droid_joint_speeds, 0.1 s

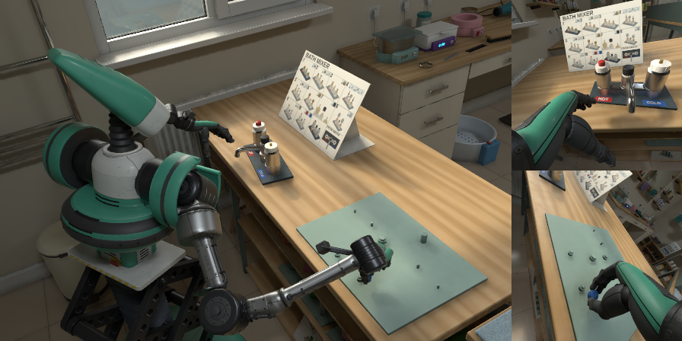R joints 140 145 -97 102 93 -86 -52, 202 -626 54, 4 -1 -100, 98 17 4, 14, tips 16 32 124, 23 60 125, 6 61 125, -10 40 60, -21 40 55. L joints 45 36 -31 117 50 -72 42, 529 54 73, -6 -46 -89, -97 23 -5, 96, tips 15 12 123, 21 -106 124, 4 -106 125, -13 -107 122, -28 -104 102. Torso joints 171. Base. Camera -527 -834 927, 67 47 -58, 51 -85 -10

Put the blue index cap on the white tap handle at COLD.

[0.01, -0.02, -0.06, 0.65, -0.03, 0.05, 0.60, 1.00, 0.000, 0.000, 0.000, 0.000, 0.000, 0.000, 0.000, 0.000, 0.000, 0.000, 0.005, -0.013, -0.002, 0.006, -0.010, 0.03, 0.00, 0.00, 0.01, 0.01, -0.02, 0.01, 0.00, 0.000, 0.000, 0.000, 0.000, 0.000, 0.000, 0.000, 0.000, 0.000, 0.000, 0.000, 0.000, 0.000, 0.000, 0.000, -0.008, 0.000, 0.000, 0.00]
